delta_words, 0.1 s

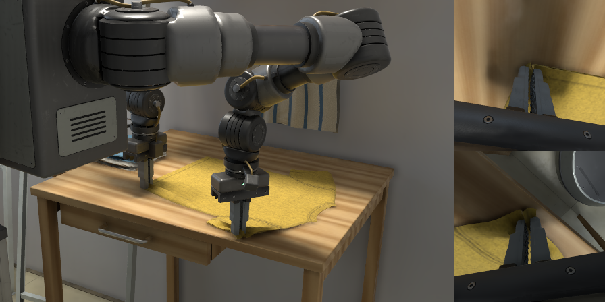R 38 508 1063, 0 100 0, -90 0 -43, 5. L -187 509 1309, 0 100 1, 56 -1 83, 5. Base. Camera 524, 1 31 95, 100 -3 0

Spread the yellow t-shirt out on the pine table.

R right 6 up 14 away 8 ccw 4 open 2 L right 2 up 9 away 3 tipaway 0 open 2
